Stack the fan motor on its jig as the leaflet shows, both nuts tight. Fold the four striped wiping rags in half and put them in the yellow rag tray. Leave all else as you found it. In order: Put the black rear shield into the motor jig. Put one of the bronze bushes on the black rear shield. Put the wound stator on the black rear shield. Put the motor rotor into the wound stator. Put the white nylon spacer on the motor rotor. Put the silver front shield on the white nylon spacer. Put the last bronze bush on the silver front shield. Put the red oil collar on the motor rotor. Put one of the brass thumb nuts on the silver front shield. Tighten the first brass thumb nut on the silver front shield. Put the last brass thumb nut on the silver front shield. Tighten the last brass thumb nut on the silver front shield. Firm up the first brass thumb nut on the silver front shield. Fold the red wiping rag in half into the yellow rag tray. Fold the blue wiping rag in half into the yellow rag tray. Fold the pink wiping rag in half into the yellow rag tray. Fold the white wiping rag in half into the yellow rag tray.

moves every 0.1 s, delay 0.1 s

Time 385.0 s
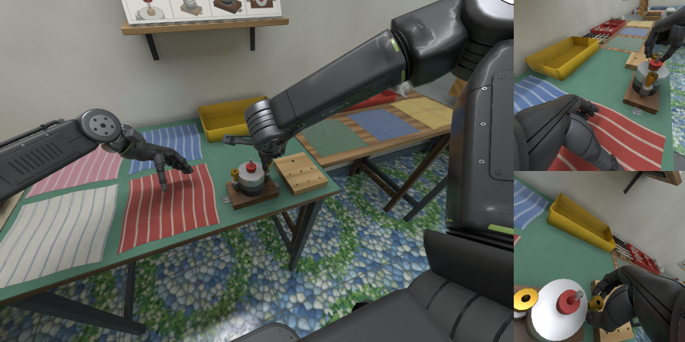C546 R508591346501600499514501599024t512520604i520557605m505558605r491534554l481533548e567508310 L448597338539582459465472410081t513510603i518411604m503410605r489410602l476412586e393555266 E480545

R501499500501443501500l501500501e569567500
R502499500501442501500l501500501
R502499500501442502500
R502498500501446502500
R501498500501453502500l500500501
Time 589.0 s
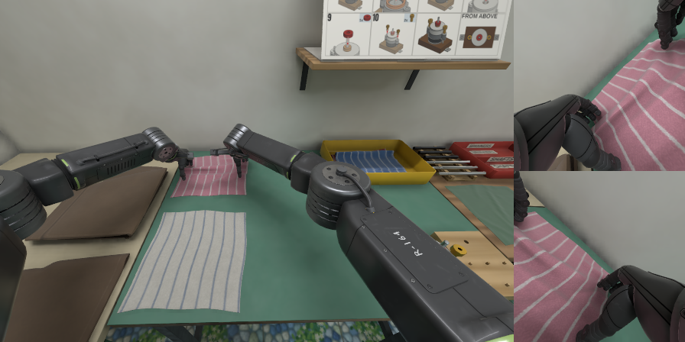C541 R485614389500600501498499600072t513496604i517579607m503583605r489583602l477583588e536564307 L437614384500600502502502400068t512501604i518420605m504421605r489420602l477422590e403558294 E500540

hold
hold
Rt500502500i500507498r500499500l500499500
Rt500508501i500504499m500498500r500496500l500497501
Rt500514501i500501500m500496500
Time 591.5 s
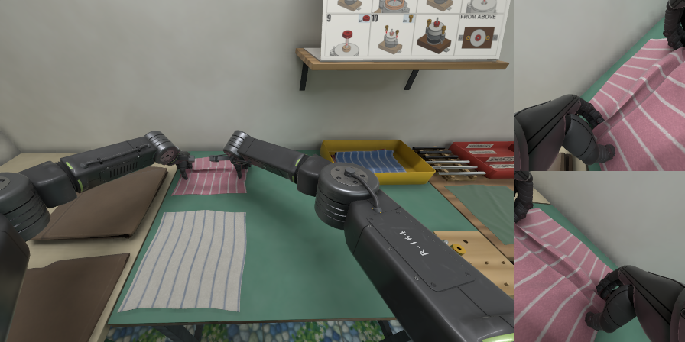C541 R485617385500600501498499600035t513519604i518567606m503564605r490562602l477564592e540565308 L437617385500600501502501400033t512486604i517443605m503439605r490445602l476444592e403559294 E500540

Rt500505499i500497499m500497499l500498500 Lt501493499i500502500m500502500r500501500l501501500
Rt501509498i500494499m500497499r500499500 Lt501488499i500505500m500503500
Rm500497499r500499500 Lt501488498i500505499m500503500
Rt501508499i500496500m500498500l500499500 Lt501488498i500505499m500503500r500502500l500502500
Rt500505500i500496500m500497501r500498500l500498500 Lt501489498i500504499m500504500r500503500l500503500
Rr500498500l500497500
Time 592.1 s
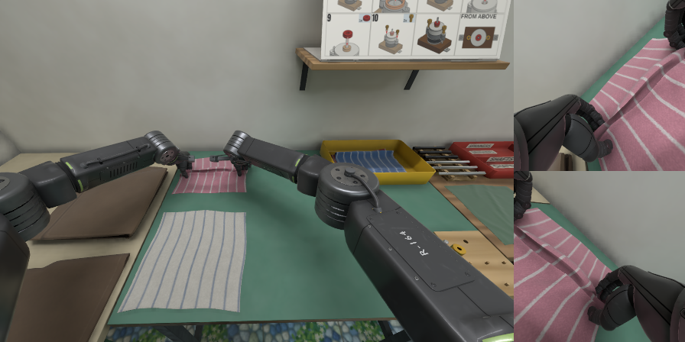C541 R485617385500600502498498600022t514527602i518563605m503560604r490560602l476561592e540565308 L437617384500600501502501400019t513477603i517449604m503442605r490447602l477445592e403559294 E500540

Rt500503500i500495500m500497500r500497500l501497500 Li500503500m500503500r500503500l500503500
Rt500503499i500495499m500496499r500497500l501497500 Lt500497500i500503500m500504500r500503500l500503500
Rt500503499i500495499r500497500l500497500
Rt500503499m500496499r500497500l500497500 Lt500497500i500503500m500505500r500502500l500502500
Rm500498500 Lt500497499i500503499m500505499r500503500l500502500
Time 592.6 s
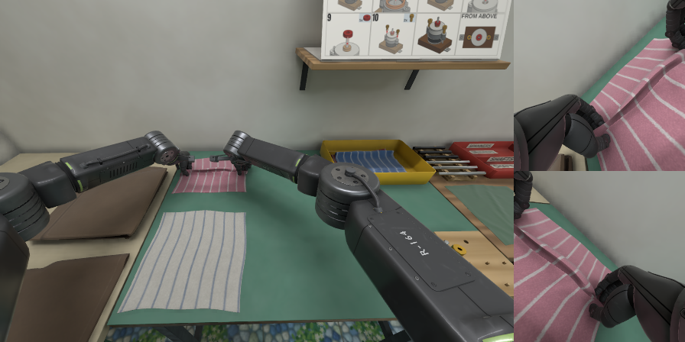C541 R485617385500600502498498600014t514531602i518559605m503556604r490555602l477557592e540565308 L437617385500600502502502400010t514471602i517452604m503445605r490451602l477450592e403559294 E500540

Lm500505499l500502500
Rt500501500m500499500r500499500 Lt500497499i500503499m500505499r500503500l500503500
Rt500501500i500497500l500499500 Lt500498500l500502500
Rm500499500r500499500 Lr500501500
Rt500502500i500497500m500499500r500499500l500499500 Lt500497500i500503500m500502500r500501500l500501500
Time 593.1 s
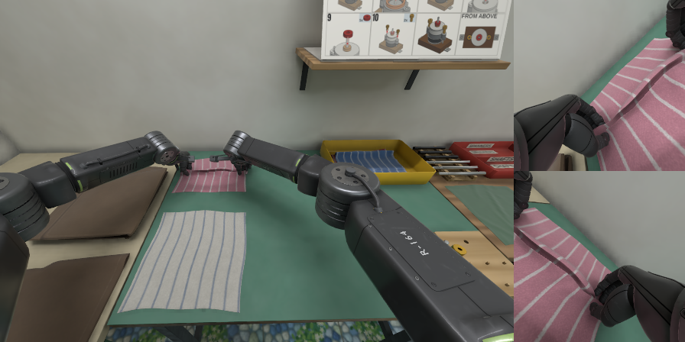C541 R485617385500600502498498600010t514533602i518558605m503554604r490553602l477555592e540565308 L437617384500600502502502400005t514469602i518454604m503450604r490455602l477453592e403559294 E500540

Ri500496499m500498500l500499500 Lm500502500l500501500
Rr500498500l500499500 Li500504499m500502500r500501500
Rt500502500l500498500 Lt500496499i500505499m500503500r500502500l500502500
Ri499497500m500499500 Lt500495499r500502500
Ll500502500
Rm500498500r500499500l500499500 Lt500494498i499505498m500503499r500502500l500502500
Rt500502499i500497499r500498500l500499500 Li499506498
Rm500498500
Rl500499500 Lr500501500
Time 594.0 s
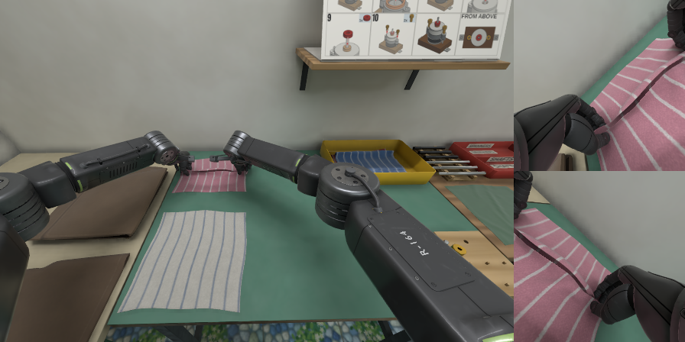C541 R485617385500600502498498600004t514536602i517554604m503551604r490550602l477552592e540565308 L437617384500600502502502400003t514469603i518455605m503452605r489458602l476457592e403559294 E500540

hold
Ri500498500
hold
hold
Rt500502500
hold
Rl500499500
Ri500497500m500498500r500499500
Rt500502499
Rt500503499i500497499l500499500
Ri500497499m500498499r500499500
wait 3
Rt500508497i500494498m500497499 Lt501488496i499508497m501504499
Rt501512495i500492498m500496499 Lt501484494i499511496m501505498
Rt501513494i500492497 Ll500501500
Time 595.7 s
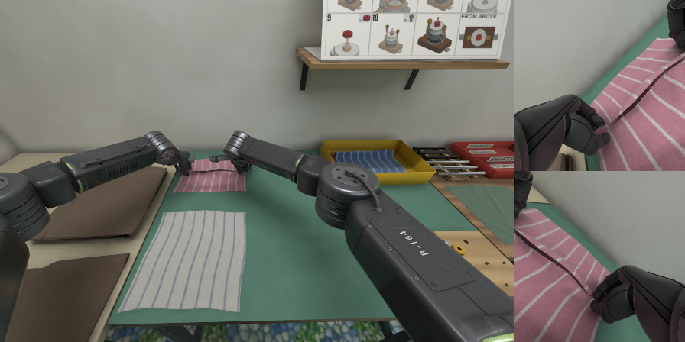C541 R485617385500600502498498600000t514537602i518551604m503549604r490548602l476549592e540565308 L437617385500600502502502400002t514468603i517455605m503453605r489459602l476457592e403559294 E500540

Rm501496499r500499500l500499500 Lt501483493i500512495m500506497r500501500
Ri499492497m501495498 Lm500506498r500502500l500502500
R501500499 Li499512495
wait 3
R501499499t501512495 L500500499t501482493i499513495
R501497499 L500498499
R501495499 L500496499m500506498r500501500
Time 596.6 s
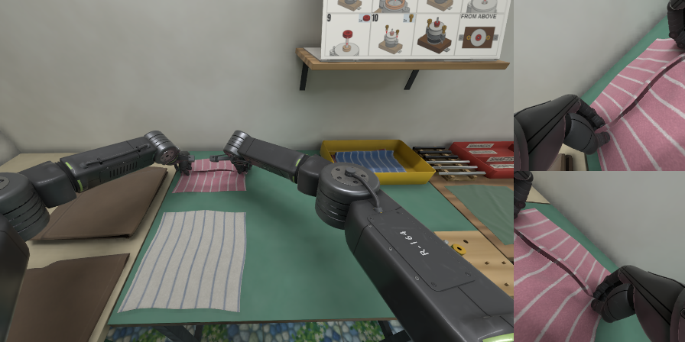C541 R485617385500600501498499600000t514538602i517551604m504548604r490547602l476548592e540565308 L437616385500600502502502400001t514468603i518456606m503454605r489460602l476459592e403559294 E500540

R501493499r500499500l501499500 L501494499l501501500
R501491499 L501492499t501481492i498513495
R501490498t501512494 L501490498i498514495m501506497
R501490498 L501490498
R501491498 L501490498t502480492i500514494m501506497
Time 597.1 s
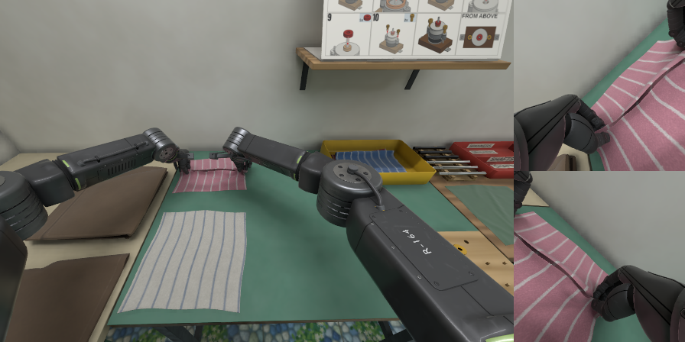C541 R485614385500600502498498600000t514539602i517551604m504548604r490546602l477547592e541563308 L437615384500600502502502400000t513469604i517456606m503456605r489461602l477460592e403558294 E500540

R501491498 L501490499i500514494
R501491498 L501490499
R501490498 L501490499
R501490498 L501490499
R501490498 L501491499
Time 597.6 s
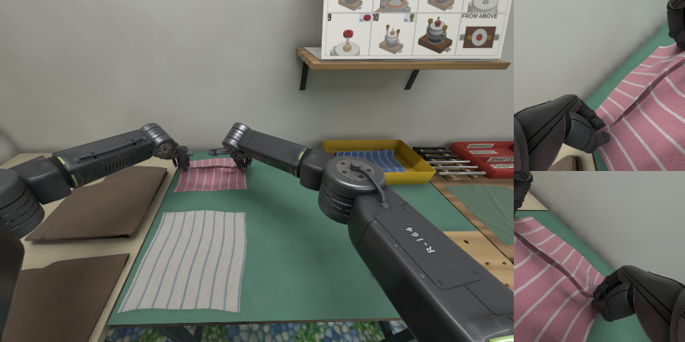C541 R485611385500600501498499600000t514539602i517551604m504548604r490546602l477547592e541562308 L437611384500600502502502400000t513469604i517456606m503456605r489461603l477460592e402557293 E500540

R501491498 L501491499
R501492498 L501492499e501495501
R501494498e498500500 L501493499e501495502
Re497503500
hold
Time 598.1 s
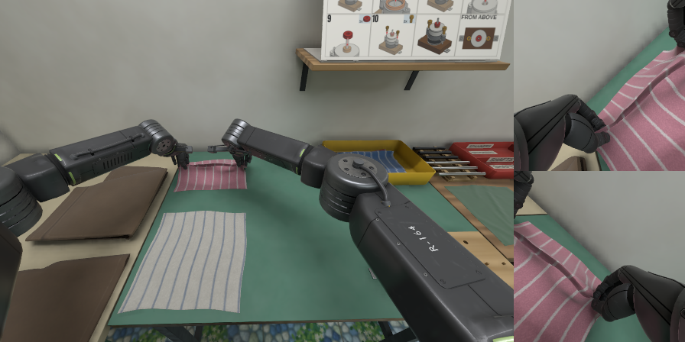C541 R485608385500600502498498600000t514539602i517551604m504548604r490546602l477547592e542560308 L437608384500600502502502400000t513469604i516456606m503456605r489461603l477460592e402556293 E500540

hold
R501499499
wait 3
R501494498501500500500 L501493498501500500500
R502487497502500500500 L501487498
R502479496503500500500 L501478497503500500500
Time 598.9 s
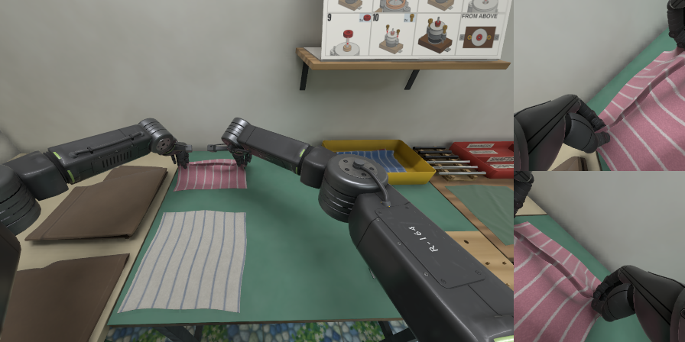C541 R485607385500600502498498600000t514539602i517551604m504548604r490546602l477547592e542560308 L437608384500600502502502400000t513469604i516456606m503456605r489461603l477460592e402555293 E500540

R502472495503500500500 L502472496503500500500
R503468495503500500500 L502468496504500500500
R503466495504500500500 L503467496504500500500
R505466494504500500500 L505466495504500500500
R507467493504500500500 L507467494504500500500
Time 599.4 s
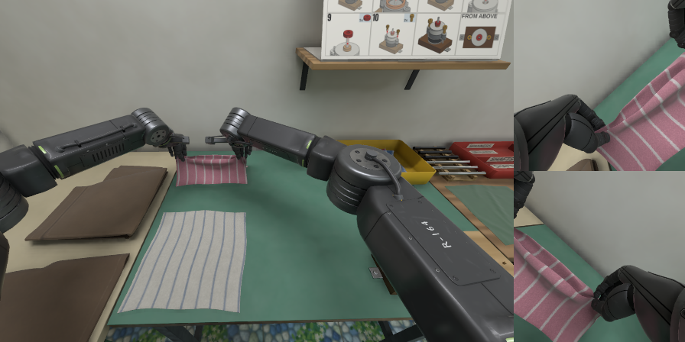C541 R486598384500600506498494600000t514539602i517551604m504548604r490546602l477547592e545556309 L438598384500600506502506400000t513469604i516456606m503456605r489461603l477460592e400551291 E500540

R510468491504500501500 L511468492504500500500e499486498
R513470490504500501500e520479500 L513469490504500500500
R516471489504500500500e523477498 L516471489504500500500
R519472488504500500500e525475497 L518472488504500500500
R521474488504500500500e525474496 L520474488504500500500
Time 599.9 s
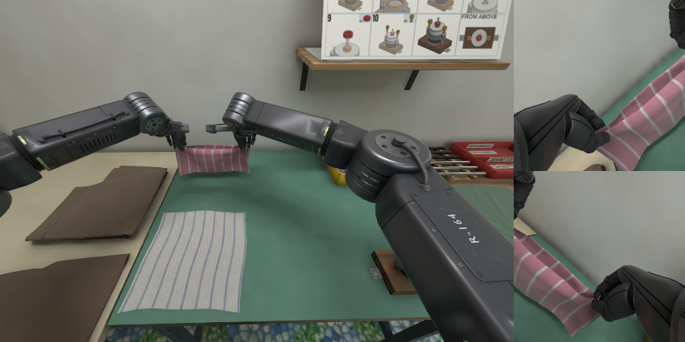C541 R489586381500599512498488599000t514539602i517551604m504548604r490546602l477547592e553548309 L441586381500599512502512401000t513469604i516456606m503456605r489461603l477460592e399547290 E500540

R523476488504500500500e527477495 L522475489504500500500
R525479488503500500500e528478493 L525479489504500500500
R528483489503500500500e528479492 L528482490
R530487491 L531487491503500500500
R532491492501500500500 L532490493
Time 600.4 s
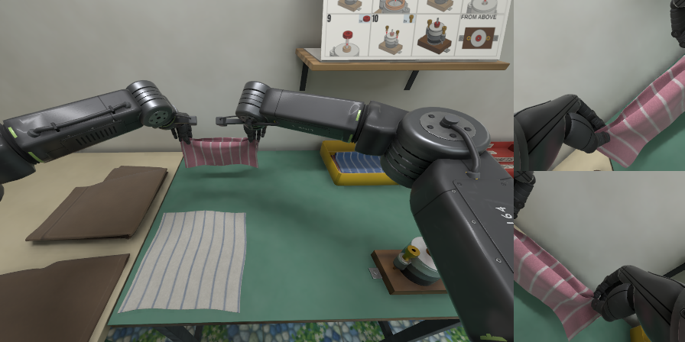C541 R496578378500599517498483599000t514539602i517551604m504548604r490546602l477547592e564539307 L448578378500599516502516401000t513468604i516456606m503456605r489461603l477460592e400543290 E500540

R534494493501500500500 L533494494
R534495494 L534496494501500500500
R534497494501500500500 L534497494
R534497495 L534497494502500500500
R534497495501500500500 L534497495e521493512
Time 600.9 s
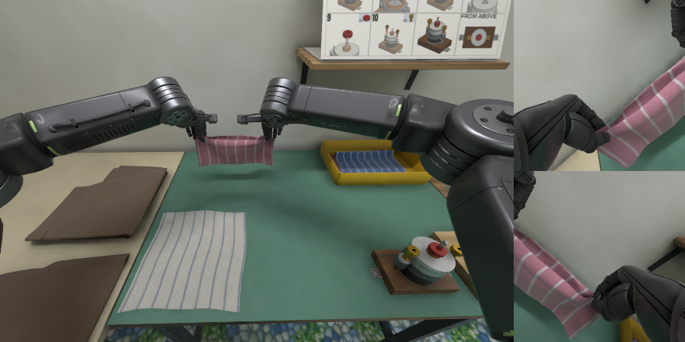C541 R510575375500598519498481598000t514539602i517551604m504548604r490546602l477547592e576536303 L462575375500598519502519402000t513468604i516456606m503456605r489461603l477460592e405541294 E500540

R533497495501500500500 L533497495e520494511
R528497495i500491497 L528497496
R522498496 L522498496501501500500
R514499497 L513499497
R507499498 L507499498
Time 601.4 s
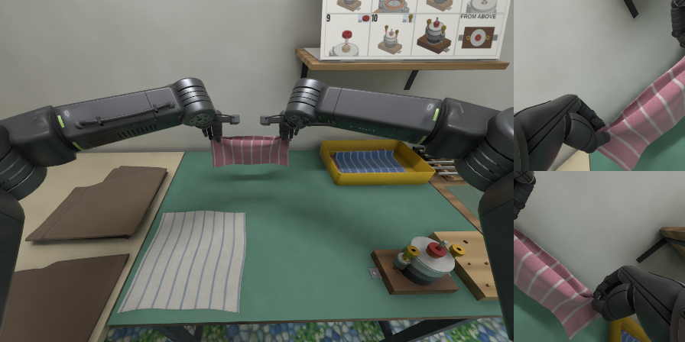C541 R521574374499598520498480598000t514539602i518551604m504548604r490546602l477547592e586536299 L473574374500598520502520402000t513468604i516456606m503456605r489461603l477460592e411539297 E500540

hold
hold
hold
hold
hold
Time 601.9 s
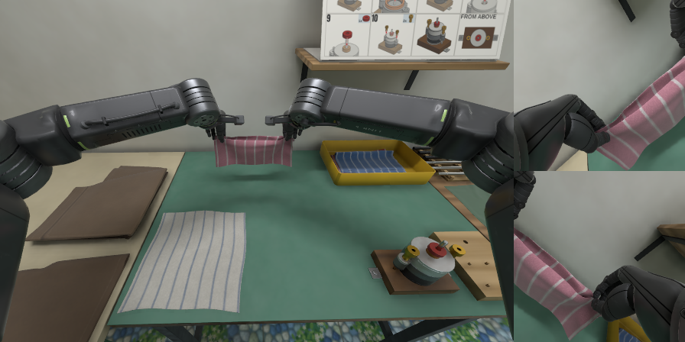C541 R523574373500598520498480598000t514539602i518551604m504548604r490546602l477547592e587537299 L475574374500598521502521402000t513468604i516456606m503456605r489461603l477460592e413539298 E500540

hold
R499499500 L499500499
hold
hold
hold
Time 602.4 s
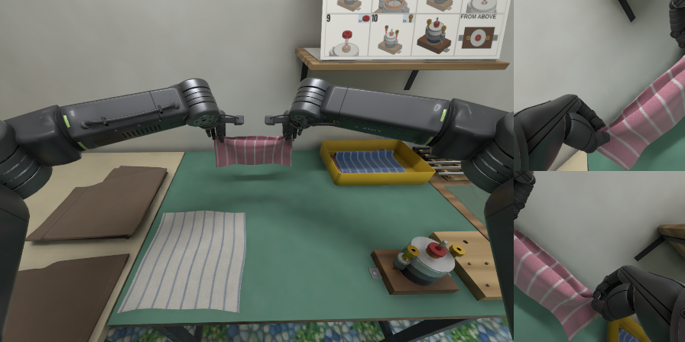C541 R523574374500598520498480598000t514539602i518551604m504548604r490546602l477547592e587537299 L475574374500598521502521402000t513468604i516456606m503456605r489461603l477460592e413539298 E500540

R500499499501500500500
hold
hold
R500500498 B500498500
B500492500
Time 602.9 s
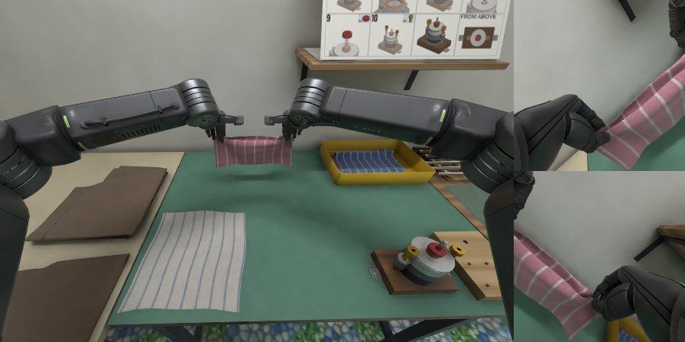C541 R523574374500598521498479598000t514539602i518551604m504548604r490546602l477547592e587537299 L475574374500598521502521402000t513468604i516456606m503456605r489461603l477460592e412539298 E500540

B501482500
B501472500
B501463500
B501456499
B501448499
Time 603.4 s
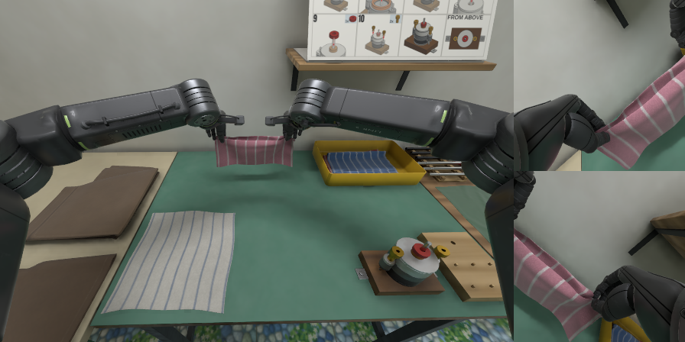C541 R524574374500598521498479598000t514539602i518551604m504548604r490546602l477547592e588537299 L475574374500598521502521402000t513468604i516456606m503456605r489461603l477460592e413539298 E500540

B502442500
B502436500
B502432499
B502430499
B502429499
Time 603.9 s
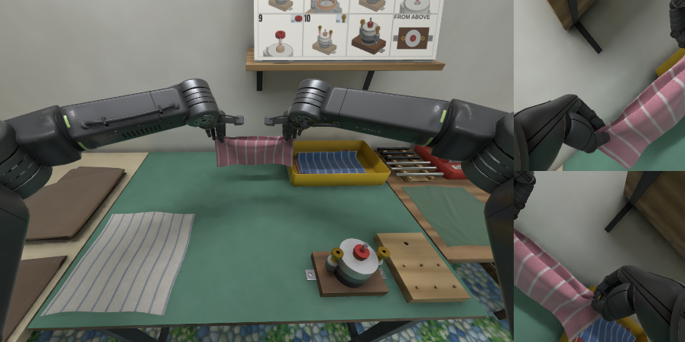C541 R523574374500598521498479598000t514539602i518551604m504548604r490546602l477547592e592537299 L475574374500598521502521402000t513468604i516456606m503456605r489461603l477460592e417539298 E500540

B502428500
B502429500
B502431499
B502435499
L499499498 B502441500
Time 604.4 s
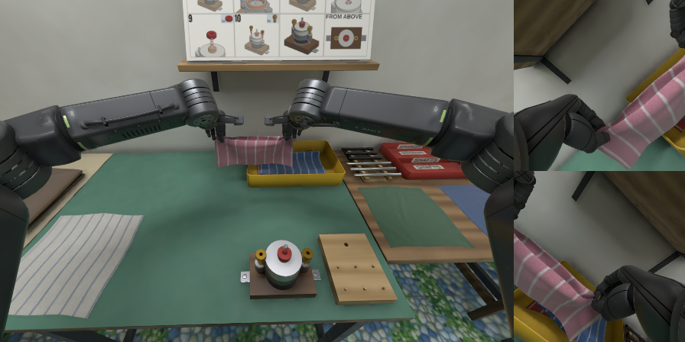C541 R523574374500598521498479598000t514539602i518551604m504548604r490546602l477547592e587537299 L475574374500598521502521402000t513468604i516456606m503456605r489461603l477460592e412539298 E500540

B501447500
B501454499
B501462499
B501471500
B501480500
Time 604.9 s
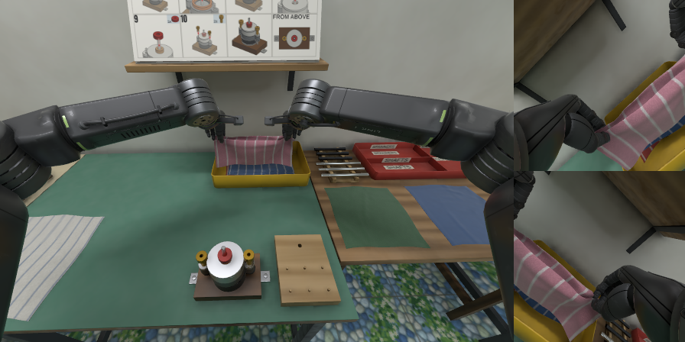C541 R523574374499598521498479598000t514539602i518551604m504548604r490546602l477547592e588537299 L475574374500598521502521402000t513468604i516456606m503456605r489461603l477460592e413539298 E500540

B500489500
hold
hold
hold
hold
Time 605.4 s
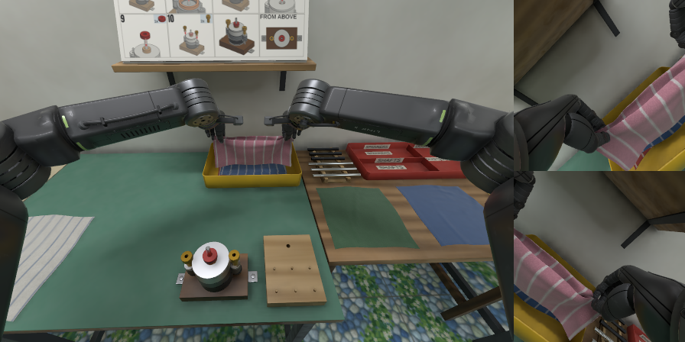C541 R523574374500598521498479598000t514539602i518551604m504548604r490546602l477547592e587537299 L475574374500598521502521402000t513468604i516456606m503456605r489461603l477460592e412539298 E500540

hold
hold
hold
hold
hold
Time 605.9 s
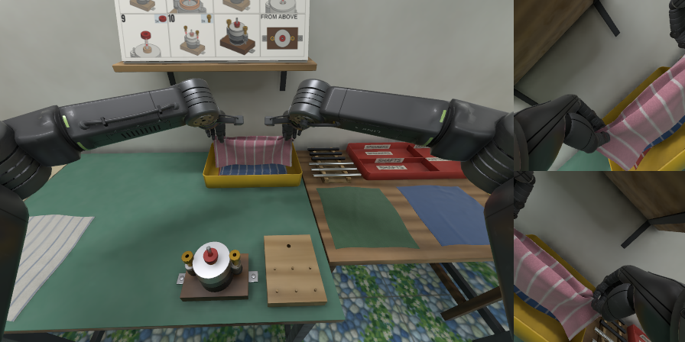C541 R523574374500598521498479598000t514539602i518551604m504548604r490546602l477547592e587537299 L475574374500598521502521402000t513468604i516456606m503456605r489461603l477460592e412539298 E500540

R499504499 L499504499
R499510500 L498510500
R497519501 L497519500500499500500
R497525502500499500500 L497525501
R497529502 L497528501
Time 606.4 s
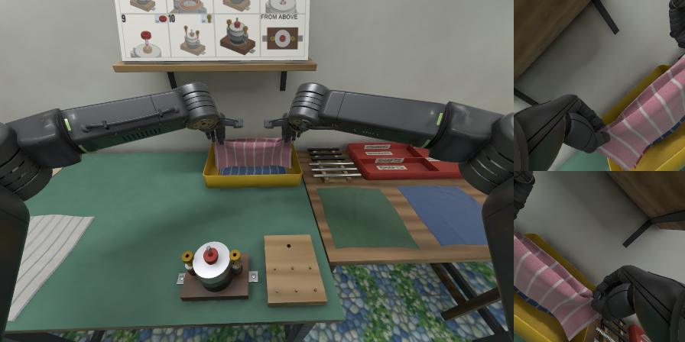C541 R523576374500598521498479598000t514539602i518551604m504548604r490546602l477547592e587538299 L474577374500598521502521402000t513468604i516456606m503456605r489461603l477460592e412541298 E500540

R498530502 L498530502
R499529505 L499529505501500500500
R499528509501500500500 L499528509
R500527513 L500526513e508513506
R500525517502500500500 L500525517501500500500e511511507
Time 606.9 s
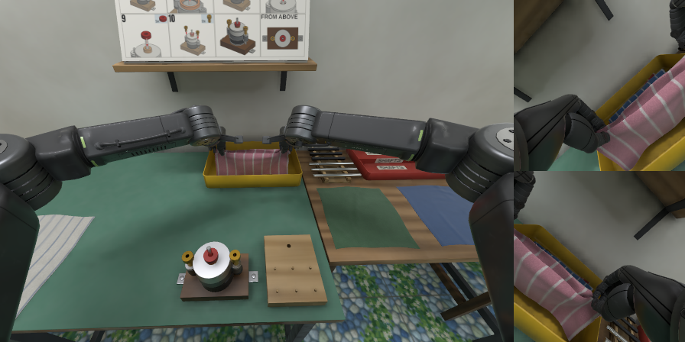C541 R522588376499598521498479598000t514539602i518551604m504548604r490546602l477547592e586543301 L474588376500598521502521402000t513468604i516456606m503456605r489461603l477460592e412547299 E500540

R500523519502500500500 L499524519502500500500
R500522520 L500522520
R500521521502500500500 L499521521503500500500
R500520522503500500500 L500520522503500500500
R499520522503500500500 L499520522503500500500
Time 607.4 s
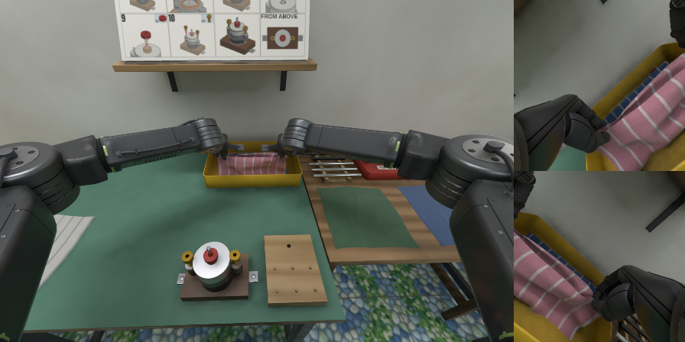C541 R522597383500597522498478597000t514539602i518551604m504548604r490546602l477547592e582549304 L473597383500597522502522403000t513468604i516456606m503456605r489461603l477460592e416551301 E500540

R499520522503500500500 L499520523503500500500
R499520523 L499520523
R500519523502500500500 L499520523
R500519523 L500519523
R500518523 L500518522
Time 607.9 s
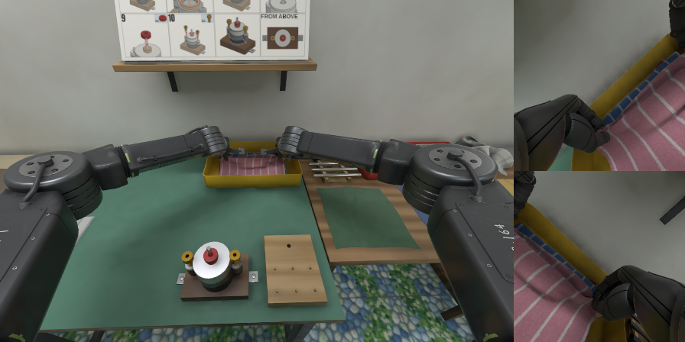C541 R521605393500597525497475597000t514539602i518551604m504548604r490546602l477547592e575554306 L473605393500597525502525403000t513468604i516456606m503456605r489461603l477460592e422557304 E500540

R500516519 L500515519
R500511515 L500511515
R500507509 L500507509
hold
hold
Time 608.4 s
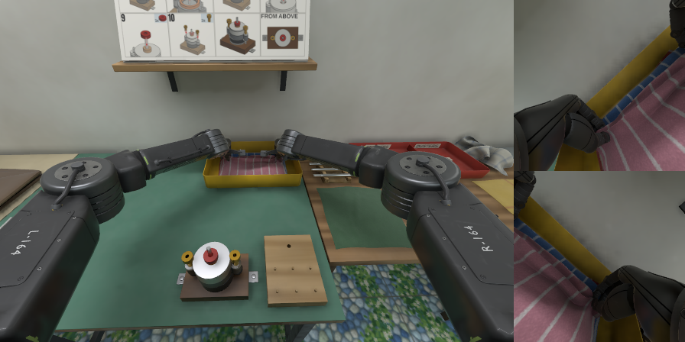C541 R521611400500597525497475597000t514539602i518551604m504548604r490546602l477547592e568559307 L473611400500597525502525403000t513468604i516456606m503456605r489461603l477460592e429561306 E500540

R500499499501500500500
L500499499501500500500
hold
hold
hold
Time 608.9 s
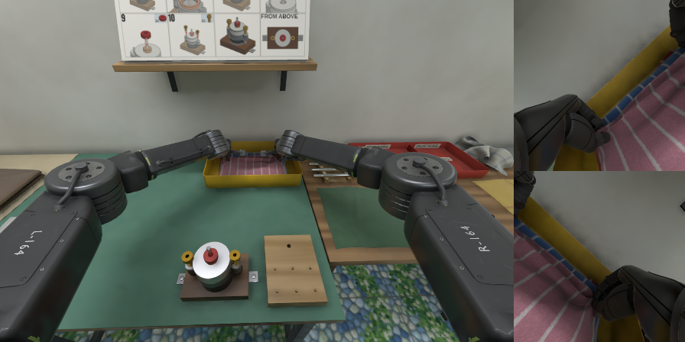C541 R521612401500597526497474597000t514539602i518551604m504548604r490546602l477547592e568559308 L473612401500597526502526403000t513468604i516456606m503456605r489461603l477460592e429562306 E500540

hold
R500499500 L500499500
R500498501 L500498501
R500498503 L500497503
R500497504 L500496504
R500496505 L500496505
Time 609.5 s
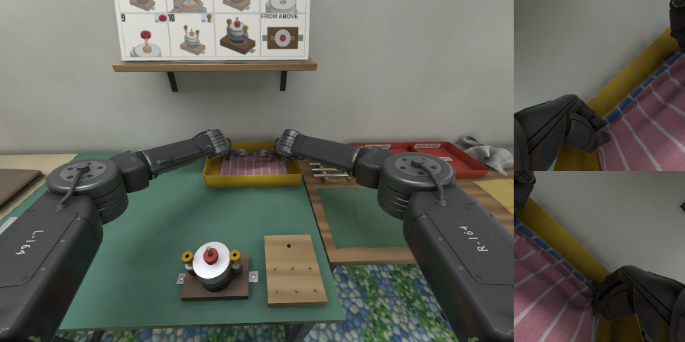C541 R521611402500597526497474597000t514539602i518551604m504548604r490546602l477547592e567559308 L473611402500597526502526403000t513468604i516456606m503456605r489461603l477460592e430562306 E500540

R500496506 L499496506
R500496505 L500497505
R500497504 L500497504
hold
hold
